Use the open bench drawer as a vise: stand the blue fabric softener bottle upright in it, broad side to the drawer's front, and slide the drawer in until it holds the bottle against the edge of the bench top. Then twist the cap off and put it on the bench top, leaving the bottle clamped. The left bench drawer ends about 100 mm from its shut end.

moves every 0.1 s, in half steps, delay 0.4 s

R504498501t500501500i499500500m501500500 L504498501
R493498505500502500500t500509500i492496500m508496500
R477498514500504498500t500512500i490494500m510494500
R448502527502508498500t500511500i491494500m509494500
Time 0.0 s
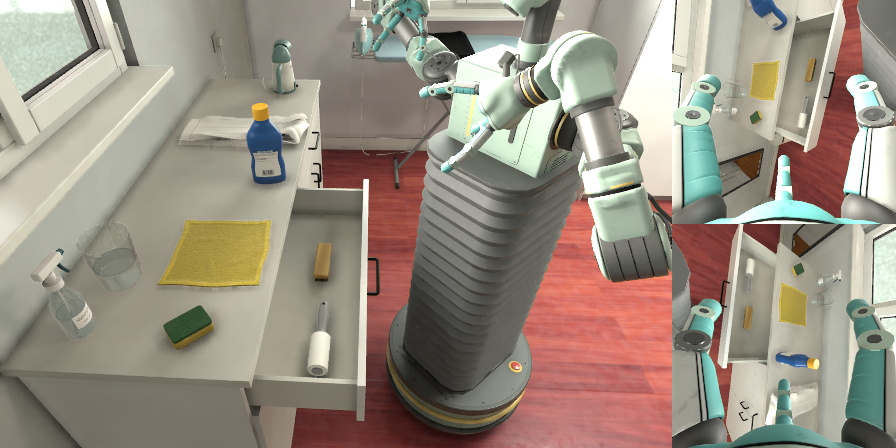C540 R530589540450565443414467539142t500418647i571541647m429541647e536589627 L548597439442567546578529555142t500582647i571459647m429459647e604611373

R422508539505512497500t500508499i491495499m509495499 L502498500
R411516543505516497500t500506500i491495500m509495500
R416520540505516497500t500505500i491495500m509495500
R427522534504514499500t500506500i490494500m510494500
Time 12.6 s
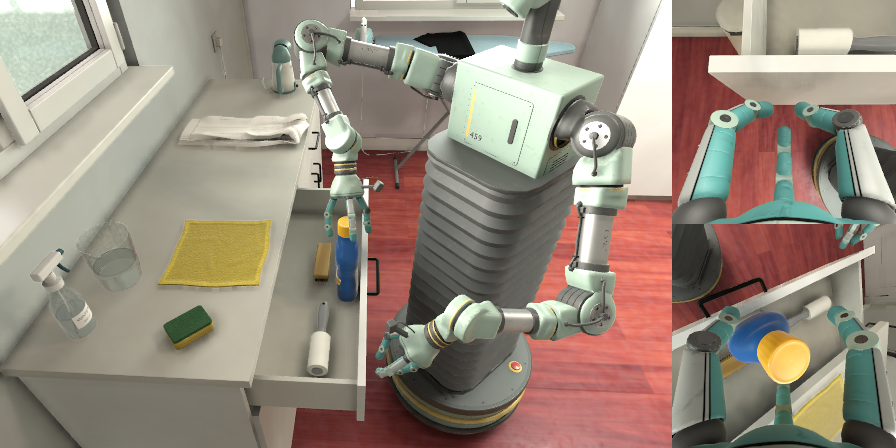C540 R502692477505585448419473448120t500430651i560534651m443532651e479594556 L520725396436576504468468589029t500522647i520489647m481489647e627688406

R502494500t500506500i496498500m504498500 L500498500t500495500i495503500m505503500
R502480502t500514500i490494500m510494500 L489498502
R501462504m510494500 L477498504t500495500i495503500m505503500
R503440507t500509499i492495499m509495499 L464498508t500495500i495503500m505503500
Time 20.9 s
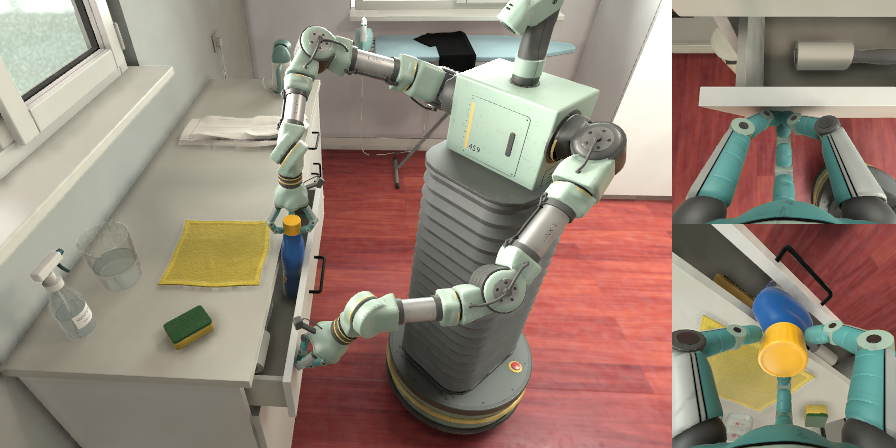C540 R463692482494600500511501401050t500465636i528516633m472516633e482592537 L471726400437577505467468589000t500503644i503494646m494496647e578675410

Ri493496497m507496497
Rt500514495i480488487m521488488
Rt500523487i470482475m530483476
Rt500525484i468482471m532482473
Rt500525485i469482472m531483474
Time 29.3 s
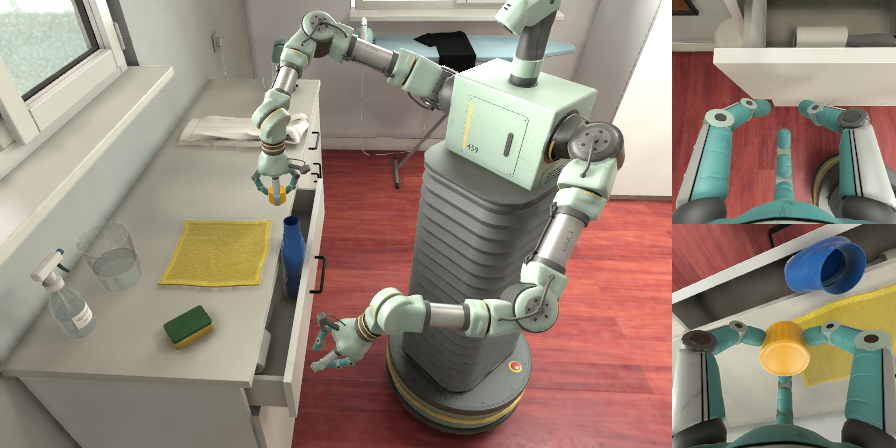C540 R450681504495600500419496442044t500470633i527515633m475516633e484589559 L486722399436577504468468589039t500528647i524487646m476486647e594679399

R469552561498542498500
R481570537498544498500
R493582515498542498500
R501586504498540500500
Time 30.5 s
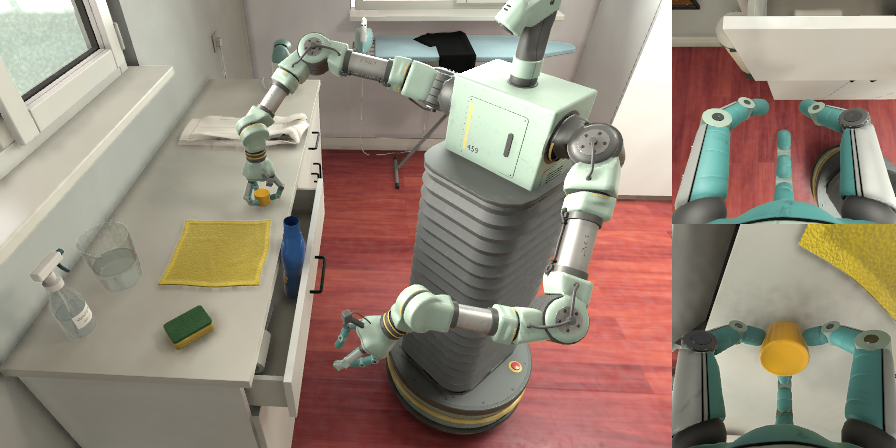C540 R435706531499600500400499501043t500470633i526515633m475515633e481605568 L497719399436577505468468589042t500529647i525486646m475485647e605680393

hold
Rt500505498i489494495m508498497
Rt500502499i496498498m503499499
Rt500499500i501500500m499500500
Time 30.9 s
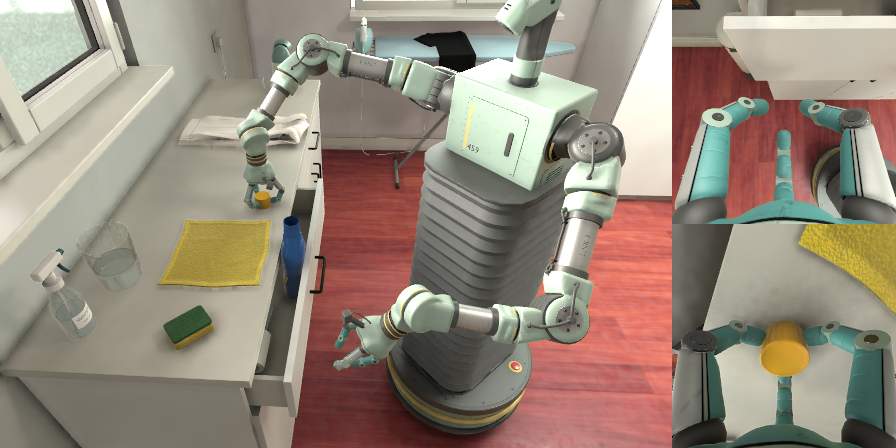C540 R435707531499600499400499502043t500470633i526515633m475515632e481605565 L497719399436577505468468589042t500529647i525486646m475485647e605679394

Rt500498500i501501500m498501500
Rt500497501i502501502m497502501
Rt500496502i503502504m497502503
Rt500495505i505503507m495503506
Rt500497504i503502504m496502505
Rt500499502
hold
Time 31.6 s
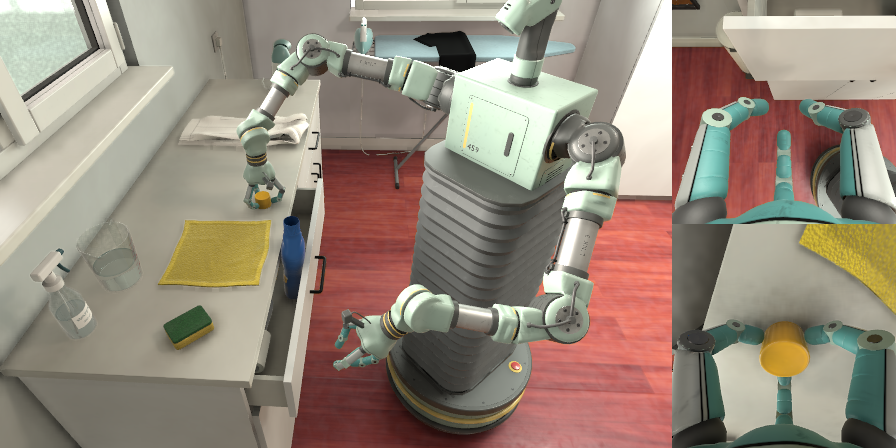C540 R435708531499600499400499502049t500467634i529517634m473517633e480605565 L497719399436577505468468589042t500529647i525486646m475485647e605679394

Rm500499500
hold
Rt500499501
hold
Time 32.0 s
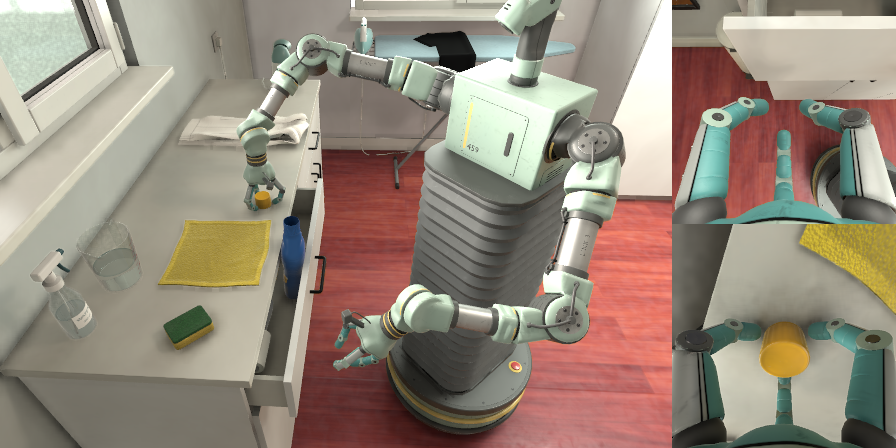C540 R435708531499600499400499502058t500464638i533519639m468519639e480605565 L497719399436577505468468589042t500529647i525486646m475485647e605679394

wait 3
R506494499
hold
R506492499
hold
hold
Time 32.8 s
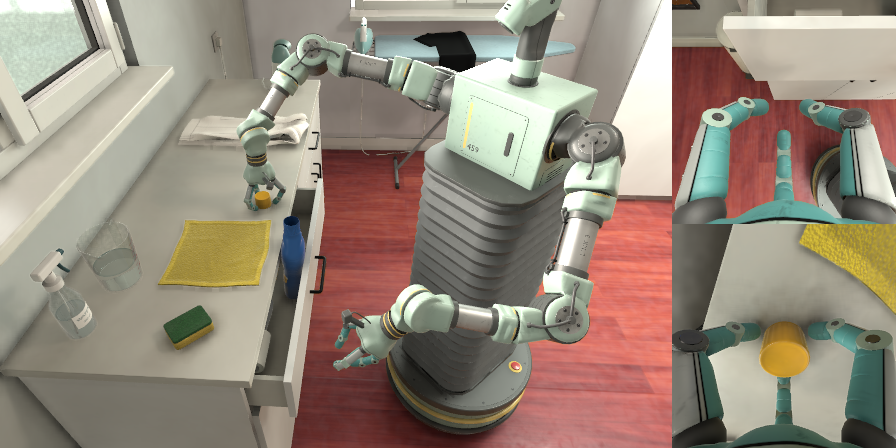C540 R435707531499600499400499502059t500463639i533519639m468518639e480605565 L497719399436577505468468589042t500529647i525486646m475485647e605679394

hold
R504480499t500499501i501500502m499501502
R504462499t500492508i508505508m491505508
R502438498t500488507i511506507m489507507
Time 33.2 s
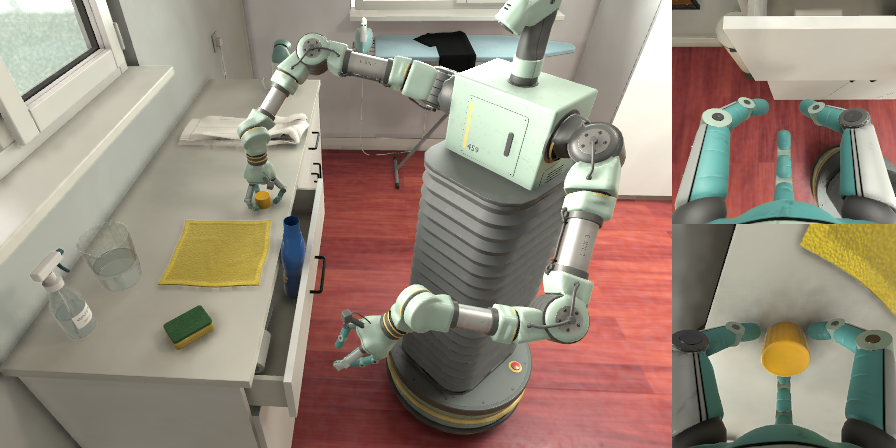C540 R435707531499600499400499502059t500463639i533519639m468518639e481604566 L497719399436577505468468589042t500529647i525486646m475485647e605679394

R506426501500500502500m491505505
R512416502498500510500t500494501
R520412502498500520500
R528410503498500532500
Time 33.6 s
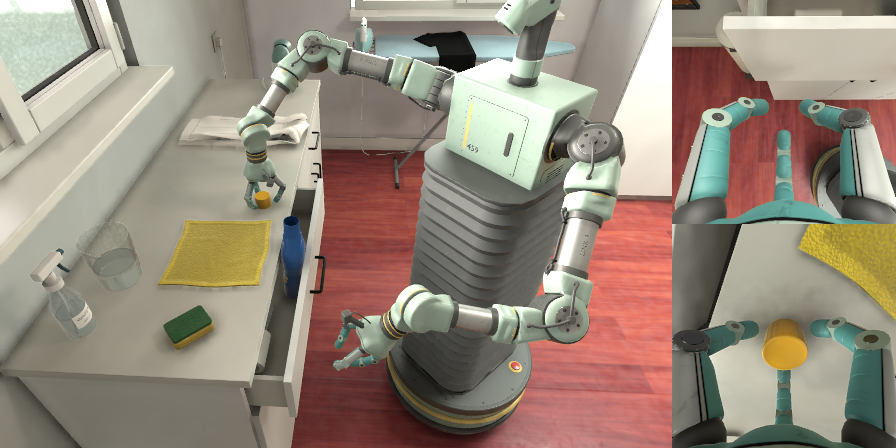C540 R435704531499600499400499502070t500458644i538522644m462522644e481603566 L497719399436577505468468589042t500529647i525486646m475485647e605679394

R534410504497500538500
R536412502497500540500
R534420502495500538500
R526436501496500532500e539458529
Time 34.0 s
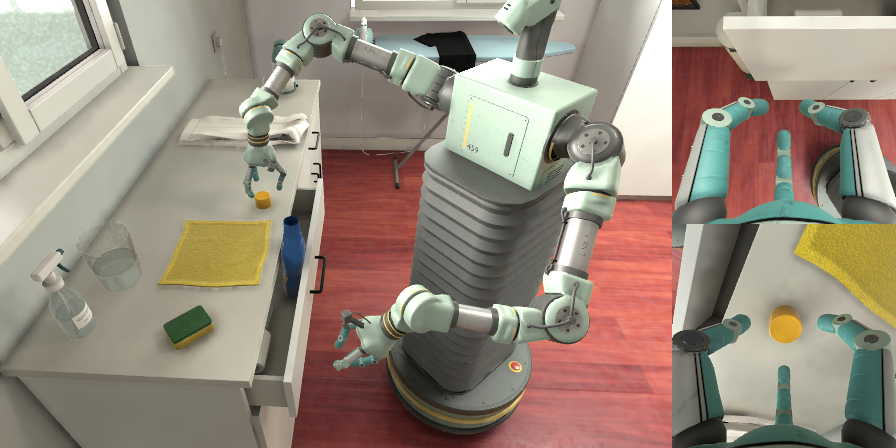C540 R436690531492600498400492502085t500450646i544525646m456525647e485594571 L497719399436577505468468589042t500529647i525486646m475485647e605679394

R520454502498500522500
R512474500500500512500
hold
R504494499
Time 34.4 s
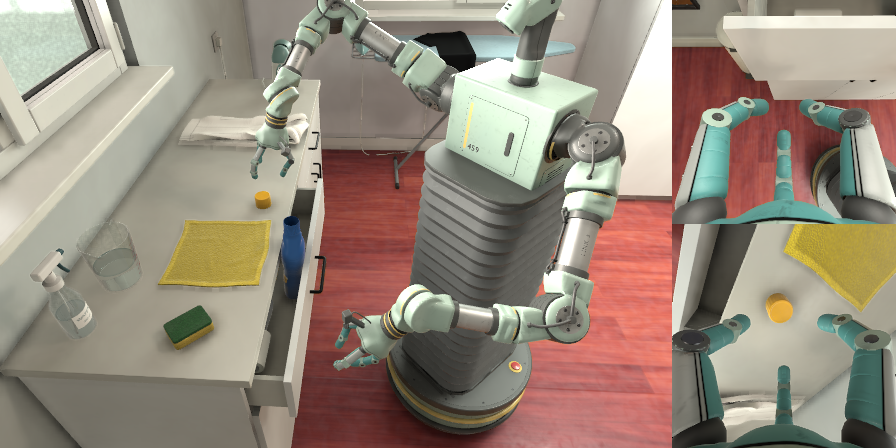C540 R441675532469595496405469502085t500450646i544525646m456525647e494580580 L497719399436577505468468589042t500529647i525486646m475485647e605679394

hold
hold
hold
hold
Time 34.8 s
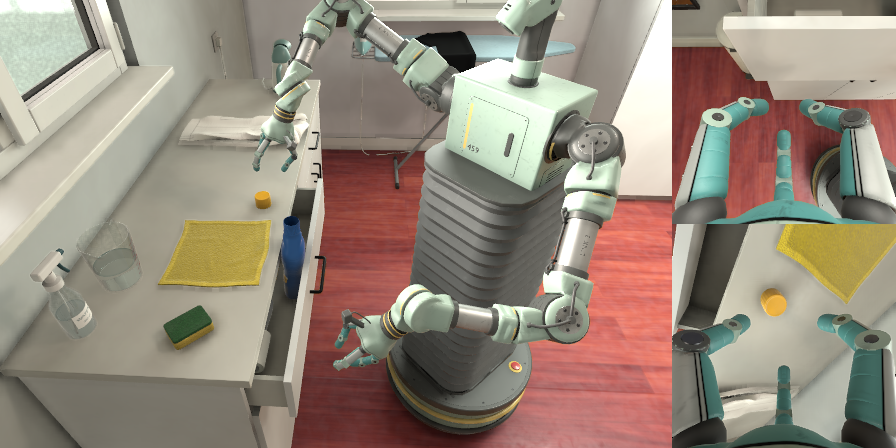C540 R443671532462592495408462502085t500450646i544525646m456525647e499577583 L497719399436577505468468589042t500529647i525486646m475485647e605680394

hold
hold
hold
hold
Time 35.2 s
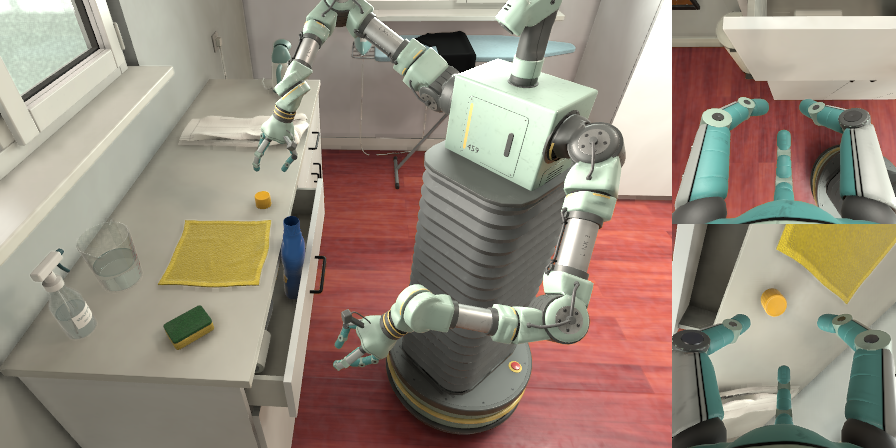C540 R443671532462592495408462502085t500450646i544525646m456525647e499577583 L497719399436577505468468589042t500529647i525486646m475485647e605680394

hold
hold
hold
hold
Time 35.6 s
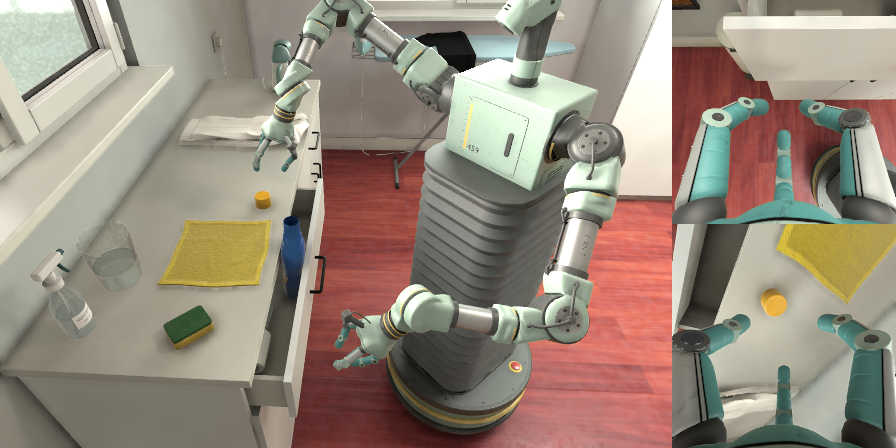C540 R443671532462592495408462502085t500450646i544525646m456525647e499577583 L497719399436577505468468589042t500529647i525486646m475485647e605680394

done
